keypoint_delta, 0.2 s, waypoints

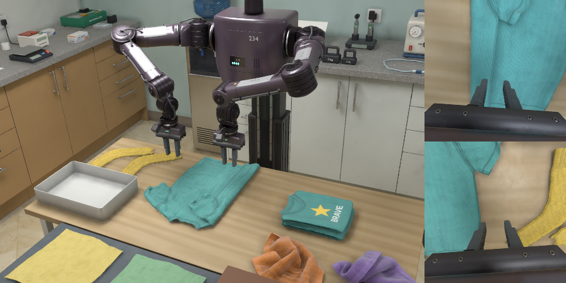R -202 895 1584, 1 100 0, -90 1 43, 34. L 18 894 1491, -1 100 -1, -89 -1 46, 30. Base. Camera 985, -2 47 88, 100 5 0

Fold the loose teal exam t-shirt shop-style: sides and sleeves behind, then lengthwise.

R484500476497500502497499501 L500502529501499501501499501 B500500500
